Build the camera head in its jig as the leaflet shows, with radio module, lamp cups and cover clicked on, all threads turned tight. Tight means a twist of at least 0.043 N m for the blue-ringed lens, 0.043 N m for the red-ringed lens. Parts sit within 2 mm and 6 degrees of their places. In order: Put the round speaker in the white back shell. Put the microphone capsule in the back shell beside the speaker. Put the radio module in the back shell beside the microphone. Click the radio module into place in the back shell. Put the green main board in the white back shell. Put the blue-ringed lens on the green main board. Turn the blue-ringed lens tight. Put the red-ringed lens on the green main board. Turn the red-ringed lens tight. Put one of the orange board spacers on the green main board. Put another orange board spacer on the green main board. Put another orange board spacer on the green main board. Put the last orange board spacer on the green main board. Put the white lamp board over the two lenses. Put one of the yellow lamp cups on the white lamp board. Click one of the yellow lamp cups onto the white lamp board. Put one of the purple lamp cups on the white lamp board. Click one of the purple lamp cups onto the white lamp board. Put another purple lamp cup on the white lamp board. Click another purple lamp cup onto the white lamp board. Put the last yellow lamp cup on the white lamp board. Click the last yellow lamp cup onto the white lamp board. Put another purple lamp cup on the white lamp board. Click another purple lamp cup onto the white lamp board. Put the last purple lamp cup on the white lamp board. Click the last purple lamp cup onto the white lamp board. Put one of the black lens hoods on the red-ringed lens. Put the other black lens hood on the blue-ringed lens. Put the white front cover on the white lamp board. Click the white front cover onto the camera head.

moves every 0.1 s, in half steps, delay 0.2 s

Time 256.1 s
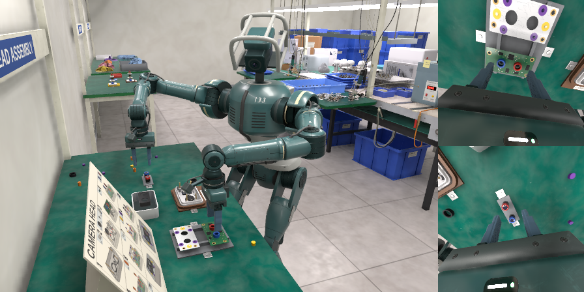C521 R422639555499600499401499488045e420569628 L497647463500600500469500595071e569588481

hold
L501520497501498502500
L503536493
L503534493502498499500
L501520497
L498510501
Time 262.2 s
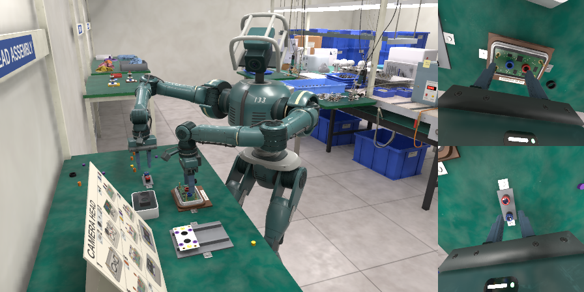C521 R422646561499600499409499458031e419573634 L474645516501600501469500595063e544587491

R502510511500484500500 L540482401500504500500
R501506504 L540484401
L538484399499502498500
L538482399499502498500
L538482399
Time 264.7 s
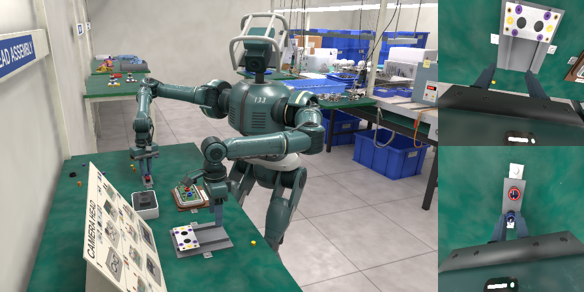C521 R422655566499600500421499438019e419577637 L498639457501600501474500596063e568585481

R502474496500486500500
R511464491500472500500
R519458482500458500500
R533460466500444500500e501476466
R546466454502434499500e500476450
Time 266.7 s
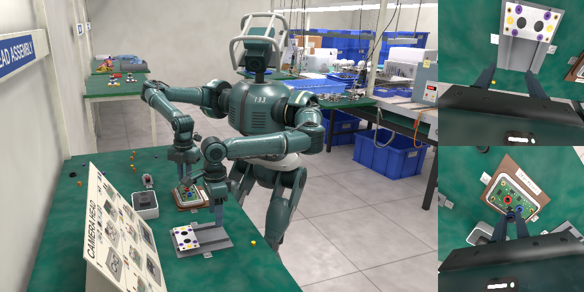C521 R468640521498600500594502466019e432570585 L498639457501600501474500596063e568584481

R506524494499476498500
R501512497498488501500
hold
R500500500500500500500
hold
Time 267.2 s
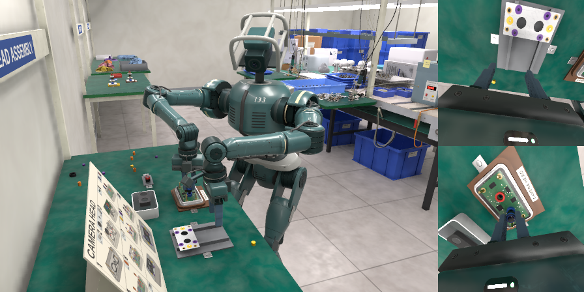C521 R472646517498600500600502494019e435575579 L498639457501600501474500596063e568584481

hold
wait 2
R499504503
R501508504499500498500
R499510503
R500508500
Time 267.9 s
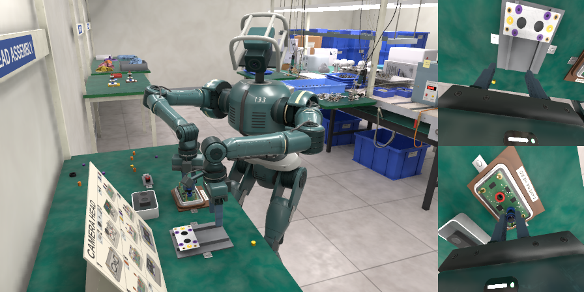C521 R472647517498600500600502494019e435575579 L498639457501600501474500596063e568584481

R500506500e502496499
R500506500500508500500
R500504500500546500500
R500504500502588499500
R500504500502610499500
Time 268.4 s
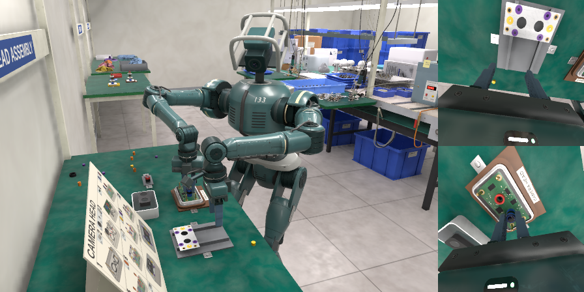C521 R472648517499600499600501492019e435575580 L498638457501600501474500596063e568584481

R500504500501616502500e507486496
R500504500501616502500
R500504500500616500500
R500504500500616500500
R500504500500616500500
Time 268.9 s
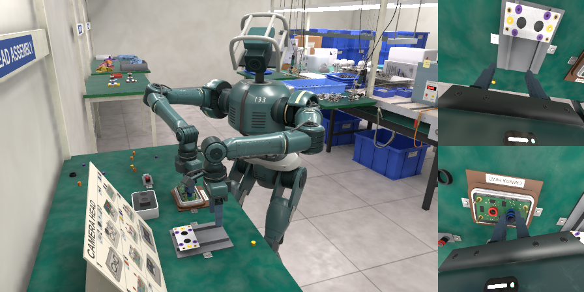C521 R472648517499600500554501416019e436573579 L498638457501600501474500596063e568585481

R500504500500616500500e506484498
R500504500500616500500
R500502500501616502500
R500502500501616502500
R500502500500616500500e509482496
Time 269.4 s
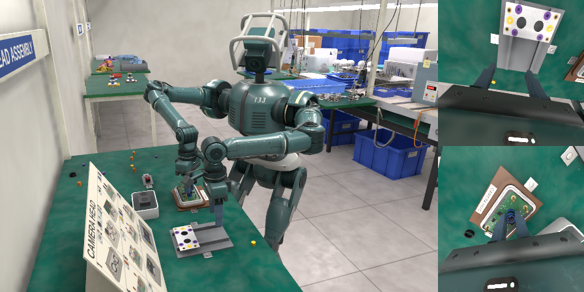C521 R472648517499600500464499407019e437570579 L498639457501600501474500596063e568585481

R500502500500616500500
R500502500500614500500
R500502500500614500500
R500502500500616500500
R500502500501616502500e517474493
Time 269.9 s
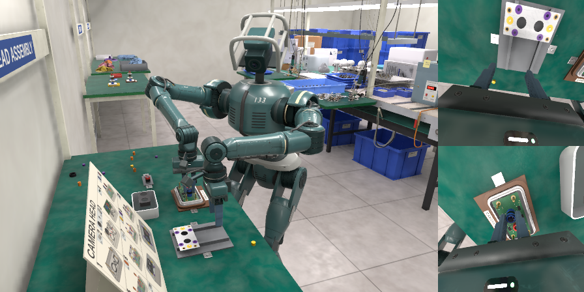C521 R472649517499600500400499495019e439565578 L498638457501600501474500596063e568585481

R500502500501614502500
R500502500500614500500
R500502500500616500500
R500502500501616502500
R500502500501614502500
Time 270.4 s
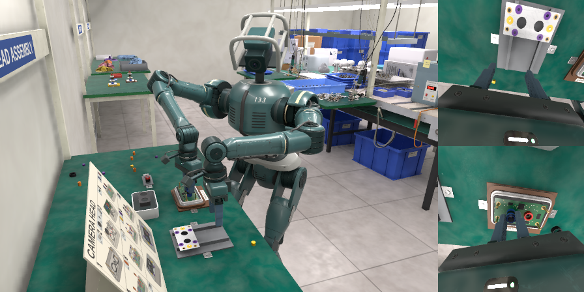C521 R472649517499600500445500584019e442560577 L498638457501600501474500596063e568585481

R500502500500606500500
R500502500500568500500
R500502500500526500500
hold
R500502500500500500500
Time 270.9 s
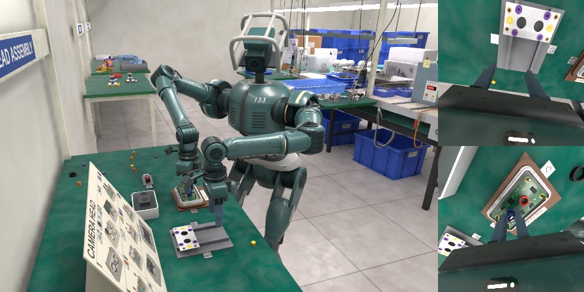C521 R472649517499600500533501594019e447555576 L498638457501600501474500596063e568585481

hold
R500502500500498500505
hold
hold
hold
R502500499500492500500
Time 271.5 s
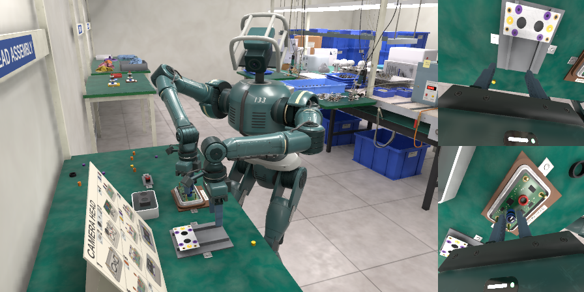C521 R472649517499600500535501594024e447555576 L498639457501600501474500596063e568585481

R500500500500456500500
R500500500500414500500
R500500500500392500500
R500500500500388500500e483522504
R500500500500390500500
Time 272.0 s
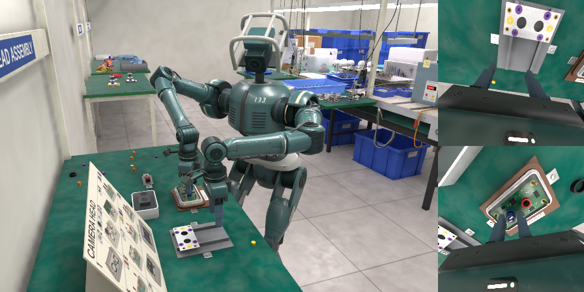C521 R472649517499600500504500600024e445557576 L498638457501600501474500596063e568585481

R500500500502390499500
R500500500502388499500
R500500500499388498500e489516505
R500500500499388498500
R500500500499388498500
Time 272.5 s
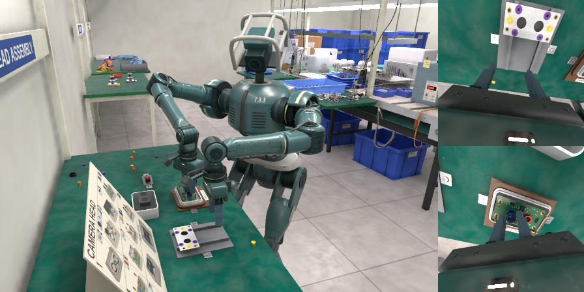C521 R472649517499600501417499556024e441563577 L498639457501600501474500596063e568585481

R500500500500388500500
R500500500500388500500
R500500500500388500500e494512502
R500500500499390498500
R500500500499390498500
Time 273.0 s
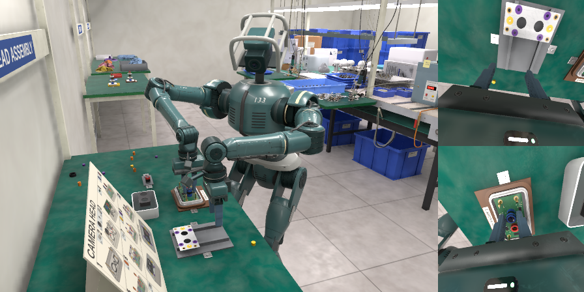C521 R472649517499600500409499459024e438568578 L498638457501600501474500596063e568585481

R500500500500388500500
R500500500500388500500e497510499
R500500500500388500500
R500500500500388500500
R500502500500388500500
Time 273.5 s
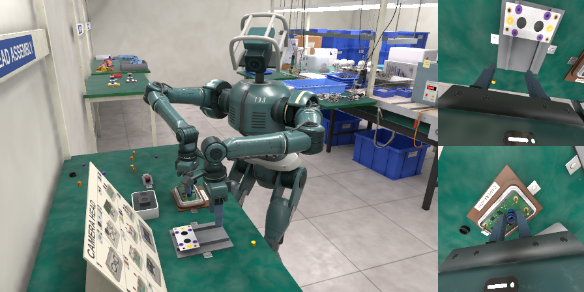C521 R472649517499600500476500403024e436571579 L498639457501600501474500596063e568584481

R500500500500388500500
R500500500500388500500e498506501
R500500500500390500500
R500500500502396499500
R500500500502434499500
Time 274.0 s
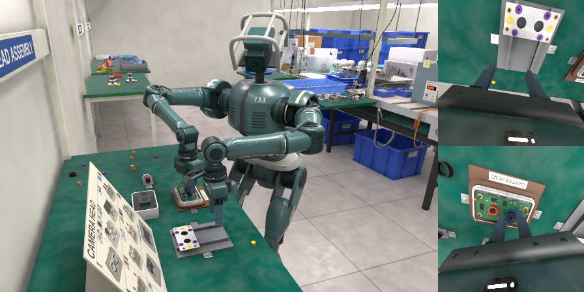C521 R472649517499600500577501436024e435575579 L498639457501600501474500596063e568585481

R500500500500474500500
R500500500
R500500500500500500494
hold
hold
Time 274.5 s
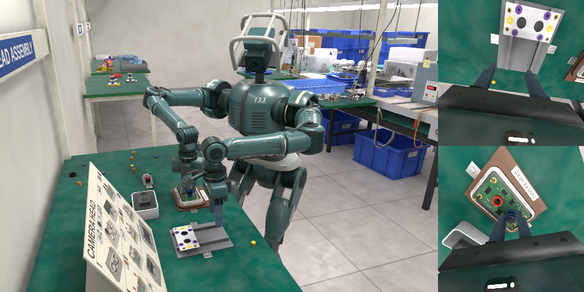C521 R472649517499600500598501481024e435576579 L498638457501600501474500596063e568585481

R500500500500500500497
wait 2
R500500500500508500500
R500500500500548500500
R500500500500590500500e501488502
R500500500500610500500
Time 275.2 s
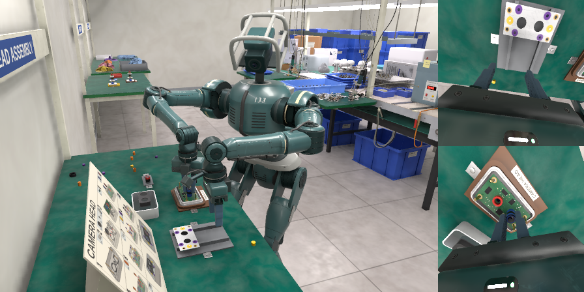C521 R472649517499600500598501479019e435576579 L498639457501600501474500596063e568585481

R500500500500614500500
R500500500500614500500
R500500500501614502500e506482498
R500500500501614502500
R500500500500616500500
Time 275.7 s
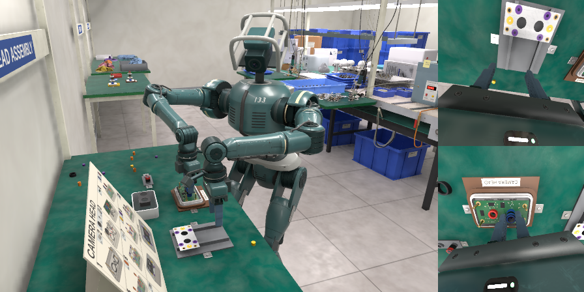C521 R472649517499600500542500409019e435574579 L498639457501600501474500596063e568585481

R500502500500616500500
R500502500500614500500
R500502500501614502500e509482496
R500502500501616502500
R500500500501616502500
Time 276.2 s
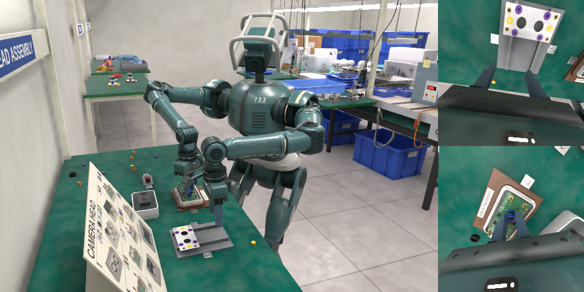C521 R472649517499600500451500413019e437570579 L498638457501600501474500596063e568585481

R500502500500614500500
R500502500500614500500
R500502500500616500500e511480495
R500502500500616500500
R501502502501614502500
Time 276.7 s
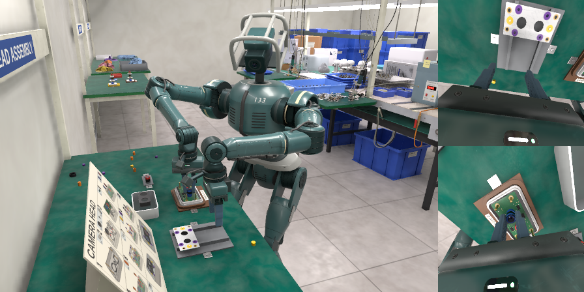C521 R472649517499600500400499509019e439566578 L498638457501600501474500596063e568585481

R501502502501614502500
R500502500500614500500
R500502500500616500500e520474494
R500502500500616500500
R500502500501614502500
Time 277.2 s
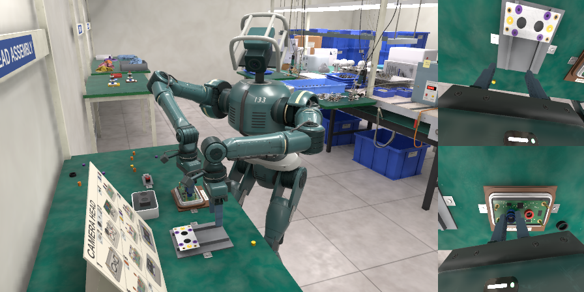C521 R472649517499600500448500586019e442560577 L498639457501600501474500596063e568585481

R500502500501606502500
R500502500500568500500
R500502500500526500500
hold
hold
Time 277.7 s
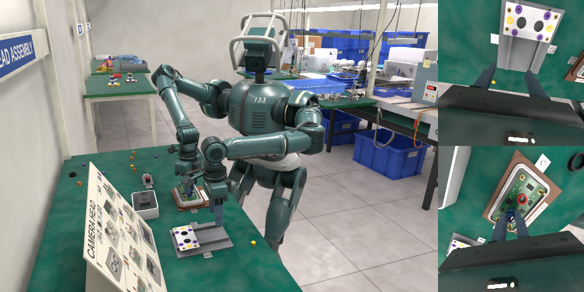C521 R472649517499600500543501590019e447554576 L498638457501600501474500596063e568585481

R500502500500500500505
hold
hold
hold
R500500500500490500500
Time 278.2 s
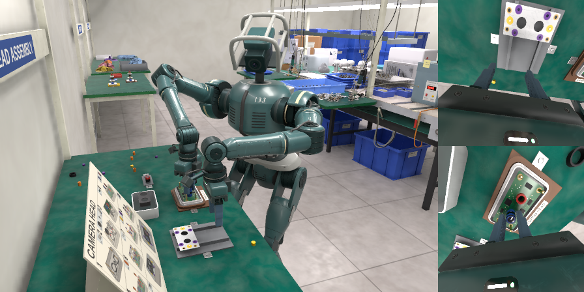C521 R472649517499600500548501588024e448554575 L498639457501600501474500596063e568585481

R500500500500452500500
R500500500500412500500
R500500500502390499500
R500498500500386500500
R500500500499386498500
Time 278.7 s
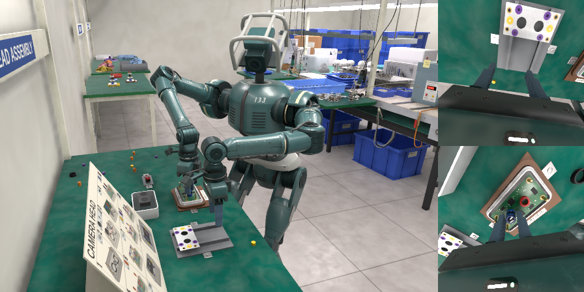C521 R472649517499600500517500599024e446556576 L498638457501600501474500596063e568585481

R500500500499386498500
R499500498500386500500e489518502
R500500500500384500500
R502500499500384500500
R498500501500386500500
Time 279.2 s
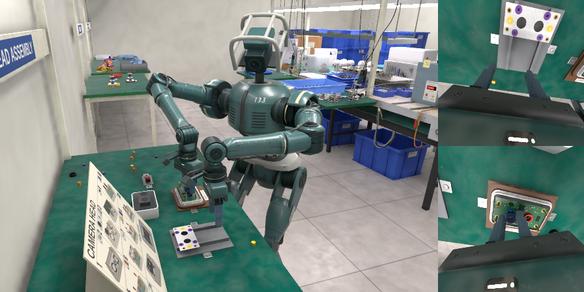C521 R472649517499600500424499565024e441563577 L498639457501600501474500596063e568585481

R500500500500386500500
R500500500499386498500e492514503
R500500500499384498500
R500500500500384500500
R500502500500386500500
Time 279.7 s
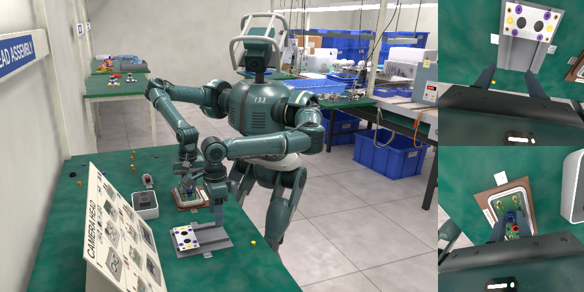C521 R472649517499600500406499467024e438568578 L498638457501600501474500596063e568585481

R500500500500386500500
R500500500500386500500e495510503
R500500500500386500500
R500500500500386500500
R500500500500384500500
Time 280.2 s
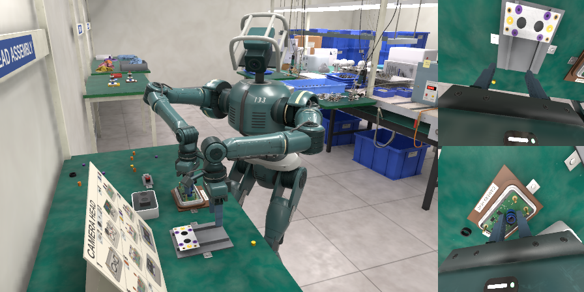C521 R472649517499600500481499402024e436572579 L498639457501600501474500596063e568585481

R500500500500384500500e497506502
R500500500502386499500
R500500500502386499500
R500500500500392500500
R500500500500432500500
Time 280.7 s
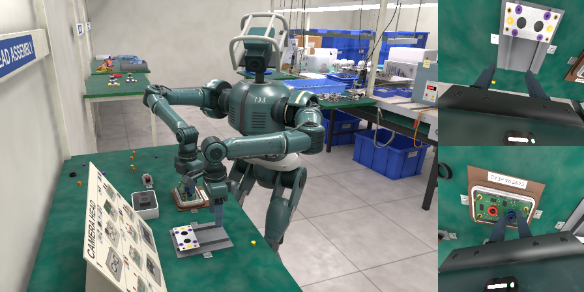C521 R472649517499600500575501434024e435575579 L498638457501600501474500596063e568584481

R500500500500474500500
hold
R500500500500500500493
hold
hold
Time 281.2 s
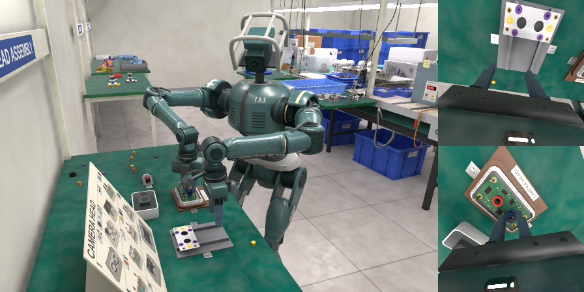C521 R472649517499600500598501480024e435577579 L498639457501600501474500596063e568585481

hold
R500500500500508500500
R500500500500546500500e503492498
R500500500500588500500
R500500500500610500500
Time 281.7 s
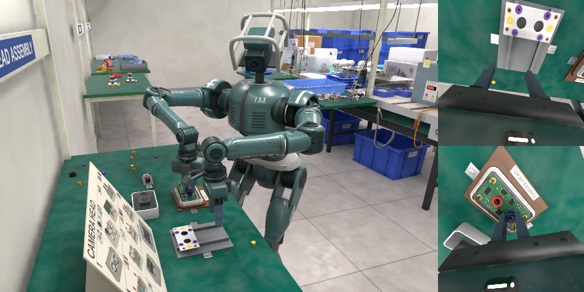C521 R472649517499600500597501475019e435577579 L498639457501600501474500596063e568585481

R500500500500614500500
R500500500500616500500e507484496
R500500500500616500500
R500500500501614502500
R500500500501614502500
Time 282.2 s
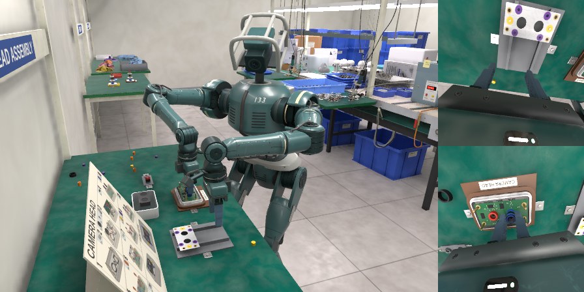C521 R472649517499600500531500405019e436574579 L498638457501600501474500596063e568585481

R500502500500616500500
R500502500500616500500
R500502500500614500500e508482497
R500502500501614502500
R500502500501616502500
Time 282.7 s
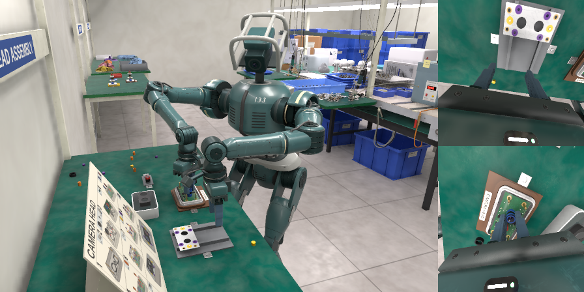C521 R472649517499600500434500425019e437571579 L498638457501600501474500596063e568585481

R500502500500616500500
R500502500500614500500
R500502500501614502500
R500502500501614502500e516474494
R500502500500616500500
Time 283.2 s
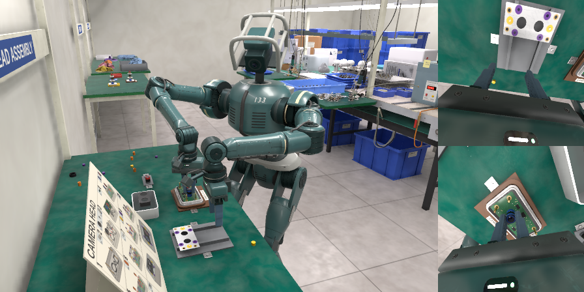C521 R472649517499600500402499519019e439566578 L498639457501600501474500596063e568585481

R500502500500616500500
R500502500501614502500
R500502500501614502500
R500502500500616500500
R500502500500616500500
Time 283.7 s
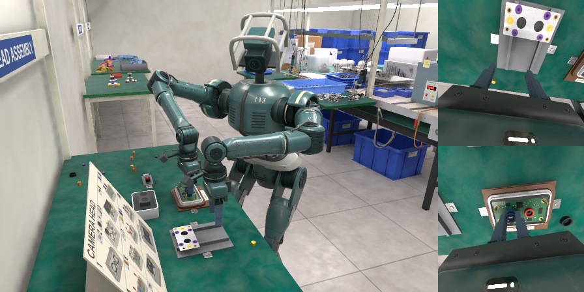C521 R472649517499600500458500591019e442561577 L498638457501600501474500596063e568585481

R500502500500606500500
R500502500501568502500
hold
R500502500500504500500
hold
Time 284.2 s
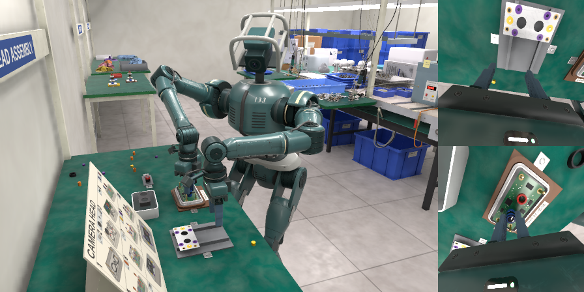C521 R472649517499600500548501588019e446555576 L498638457501600501474500596063e568585481

R500502500500500500505
hold
hold
hold
R500500500500492500500
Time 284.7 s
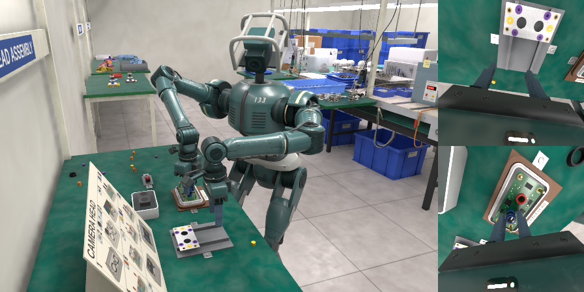C521 R472650517499600500548501587024e447555576 L498639457501600501474500596063e568585481

R500500500500456500500
R500500500500418500500
R500500500500398500500
R500500500499394498500e484518506
R500498500499394498500
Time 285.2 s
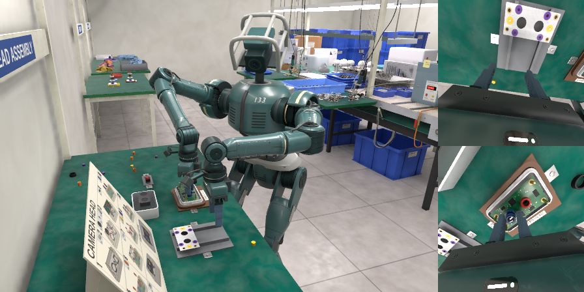C521 R472650517499600500511500599024e445557576 L498638457501600501474500596063e568585481

R500500500500394500500
R500500500500394500500
R500500500500394500500
R500500500500394500500
R500500500500394500500
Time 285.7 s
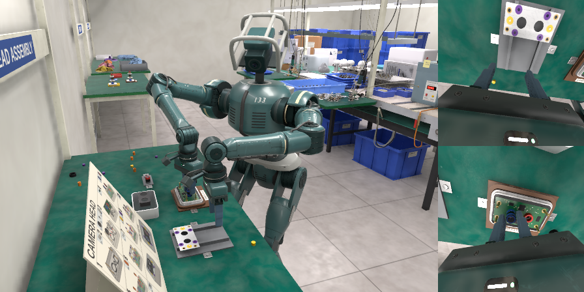C521 R472649517499600500424500565024e441563577 L498639457501600501474500596063e568585481

R499500498500394500500e492512503
R500500500500394500500
R500500500500394500500
R500500500500394500500
R500500500499394498500
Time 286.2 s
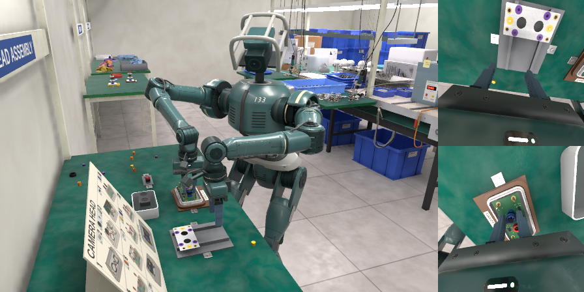C521 R472649517499600500403499475024e438567578 L498638457501600501474500596063e568584481

R500500500501394497500e495510503
R500502500502394499500
R500500500500394500500
R500500500500394500500
R498500501500394500500
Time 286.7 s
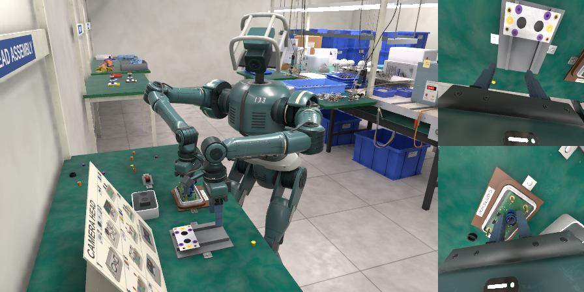C521 R472650517499600500465500406024e437571579 L498639457501600501474500596063e568585481

R500500500499394498500e497506502
R500500500499394498500
R500500500500394500500
R500500500500394500500
R500500500500394500500
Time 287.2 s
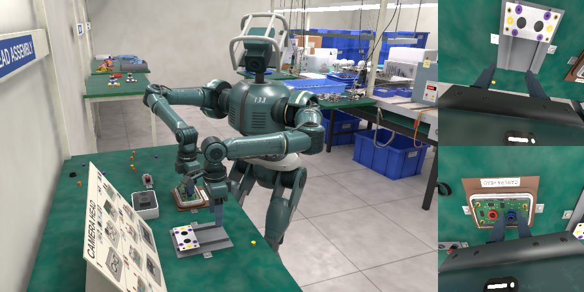C521 R472649517499600500557500418024e435574579 L498638457501600501474500596063e568585481

R500500500500400500500
R500500500500436500500
R500500500500476500500
hold
R500500500500500500494
